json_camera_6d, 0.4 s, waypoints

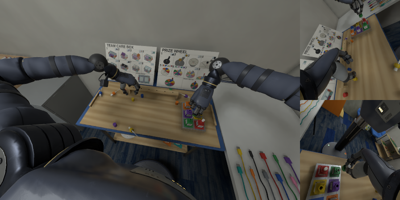R 239 57 509, -1 60 80, -54 66 -51, 4, tips 14 36 124, 24 55 126, 6 55 125, -10 42 56, -22 42 51. L -109 -42 577, 0 60 80, -98 17 -13, 33, tips 15 -23 124, 24 -71 125, 7 -71 125, -10 -40 66, -21 -39 60. Base. Head 23 53. Camera 625, 0 -61 -79
{"right": {"position": [0.239, 0.057, 0.509], "rotation": [0.839, 0.440, -0.321, -0.544, 0.664, -0.512], "gripper": 0.004, "thumb": [0.014, 0.036, 0.124], "index": [0.024, 0.055, 0.126], "middle": [0.006, 0.055, 0.125], "ring": [-0.010, 0.042, 0.056], "little": [-0.022, 0.042, 0.051]}, "left": {"position": [-0.109, -0.042, 0.577], "rotation": [0.212, 0.778, -0.592, -0.977, 0.171, -0.125], "gripper": 0.033, "thumb": [0.015, -0.023, 0.124], "index": [0.024, -0.071, 0.125], "middle": [0.007, -0.071, 0.125], "ring": [-0.010, -0.040, 0.066], "little": [-0.021, -0.039, 0.060]}, "base": [0.000, 0.000, 0.000], "head": [0.400, 0.918]}

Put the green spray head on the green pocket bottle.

{"right": {"position": [0.239, 0.062, 0.517], "rotation": [0.839, 0.442, -0.319, -0.543, 0.637, -0.547], "gripper": 0.000, "thumb": [0.016, 0.051, 0.119], "index": [0.022, 0.048, 0.123], "middle": [0.006, 0.049, 0.123], "ring": [-0.010, 0.042, 0.056], "little": [-0.021, 0.042, 0.051]}, "left": {"position": [-0.108, -0.043, 0.577], "rotation": [0.212, 0.777, -0.592, -0.977, 0.172, -0.125], "gripper": 0.034, "thumb": [0.015, -0.022, 0.124], "index": [0.024, -0.071, 0.125], "middle": [0.007, -0.070, 0.125], "ring": [-0.010, -0.040, 0.066], "little": [-0.021, -0.039, 0.060]}, "base": [0.000, 0.000, 0.000], "head": [0.400, 0.917]}
